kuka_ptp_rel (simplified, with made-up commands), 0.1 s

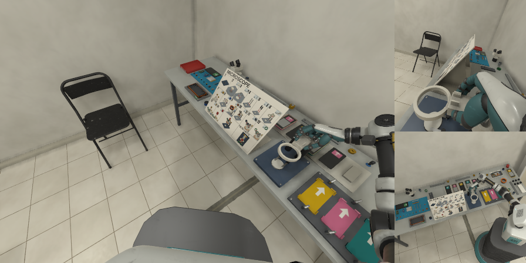R joints 29 50 71 96 -85 -36, 488 -414 165, -10 49 -87, 83 53 20, 35, tips 13 21 124, 22 68 125, 4 74 126, -10 43 56, -22 42 51. Torso joints 354. Base. Camera 85 3 689, 62 7 -78, 10 -99 -1

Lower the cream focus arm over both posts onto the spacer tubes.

GRIP(21.3)
SET_thumb({thumb_x -4.9, thumb_y -25.0, thumb_z 7.0})
SET_index({index_x -0.8, index_y 11.9, index_z 3.0})
SET_middle({middle_x -0.7, middle_y 15.0, middle_z 5.0})
